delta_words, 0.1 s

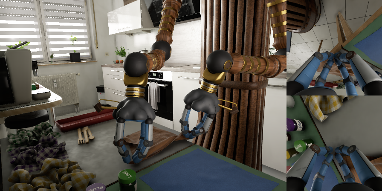R -52 307 539, -10 95 -30, 58 30 76, 19, tips 0 -20 178, 18 0 177, 0 18 178, -18 0 178. L 160 312 696, -33 94 11, 41 25 -88, 3, tips 0 11 177, 11 -1 177, 0 -11 177, -12 3 178. Base. Camera 1100, -1 22 98, 100 5 0

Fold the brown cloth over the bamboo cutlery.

R up 2 near 1 open 12t500493500i509500501m500509501r491500501 L left 1 tipaway 0 close 3t500492496i486502491m500515491r517498490 B500500500
